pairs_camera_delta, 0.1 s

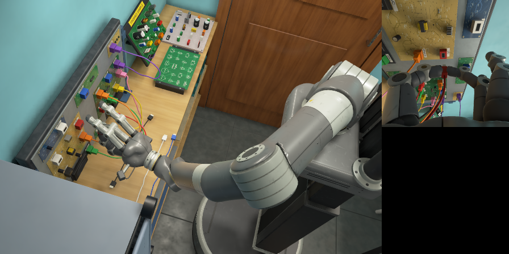R -283 15 978, -88 -46 11, 20 -57 -80, 5, tips 0 -17 157, 30 95 176, 0 11 159, -30 95 176. Base. Camera 1946, 11 -55 -83

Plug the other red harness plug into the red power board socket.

position x=-23 y=-7 z=+1 rotation rx=+2.6 ry=+1.7 rz=-0.2 grip=-5 thumb thumb_x=+0 thumb_y=+19 thumb_z=-12 index index_x=+0 index_y=+1 index_z=+0 middle middle_x=+0 middle_y=-31 middle_z=-23 ring ring_x=+0 ring_y=+0 ring_z=-1 | base forward=+0 left=+0 turn_left=+0.0
